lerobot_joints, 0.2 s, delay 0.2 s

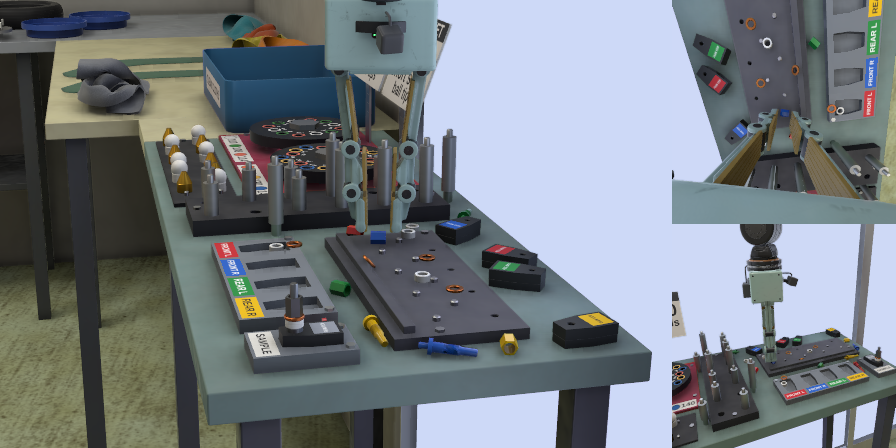R joints 36 49 79 0 52 -21, 772 -538 851, 0 0 -100, 27 96 0, 26. Torso joints 18. Camera -410 -229 1208, 93 -20 -29, -21 -98 0
{"j1.pos": 36.0, "j2.pos": 48.6, "j3.pos": 79.3, "j4.pos": 0.2, "j5.pos": 52.1, "j6.pos": -20.6, "grip.pos": 15, "t1.pos": 17.8}

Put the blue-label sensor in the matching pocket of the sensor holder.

{"j1.pos": 37.7, "j2.pos": 50.4, "j3.pos": 72.8, "j4.pos": 0.1, "j5.pos": 56.6, "j6.pos": -5.3, "grip.pos": 24, "t1.pos": 17.7}
